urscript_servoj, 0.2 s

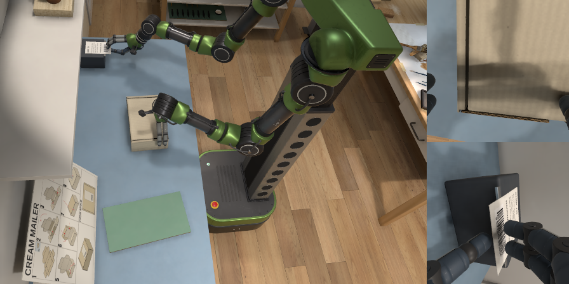R joints 26 13 81 13 -66 -27, 686 -425 78, 94 -1 -34, 34 -1 94, 12, tips 0 -15 145, 12 14 147, -12 14 147. L joints -16 8 104 34 -96 118, 488 46 92, 0 6 -100, 6 -100 -6, 125, tips 0 72 145, 12 -70 147, -12 -71 147. Torso joints 713. Base. Camera 587 846 1313, -21 -50 -84, -98 14 17
servoj([0.4490, 0.2235, 1.4098, 0.2352, -1.1596, -0.4784]) # right
rq_move(230) # right
set_thumb([0.000, -0.015, 0.145]) # right
set_index([0.012, 0.014, 0.147]) # right
set_middle([-0.012, 0.014, 0.147]) # right
servoj([-0.2869, 0.1317, 1.8193, 0.5929, -1.6775, 2.0642]) # left
rq_move(2) # left
set_thumb([0.000, 0.072, 0.145]) # left
set_index([0.012, -0.070, 0.147]) # left
set_middle([-0.012, -0.071, 0.147]) # left
set_torso([0.713])
set_base([0.000, 0.000, 0.0000])

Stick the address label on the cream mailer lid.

rq_move(246) # right
set_thumb([0.000, -0.011, 0.145]) # right
set_index([0.012, 0.009, 0.147]) # right
set_middle([-0.012, 0.009, 0.147]) # right
servoj([-0.2893, 0.1328, 1.8156, 0.5874, -1.6783, 2.0663]) # left
rq_move(3) # left
set_thumb([0.000, 0.072, 0.146]) # left
set_base([0.000, 0.000, 0.0001])
